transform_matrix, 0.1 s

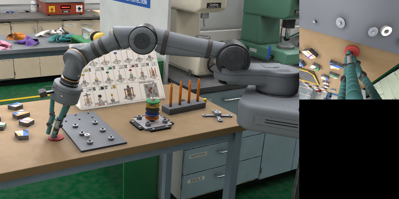R 789 223 824, 32 9 -94, -91 -25 -33, 16. Camera -2 1298 1401, 34 -88 -32, -93 -37 3
matrix: 0.269 -0.910 0.315 0.789 -0.963 -0.253 0.090 0.223 -0.002 -0.328 -0.945 0.824; gripper: 0.016

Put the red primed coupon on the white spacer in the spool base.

matrix: 0.269 -0.909 0.317 0.790 -0.963 -0.253 0.091 0.223 -0.002 -0.330 -0.944 0.832
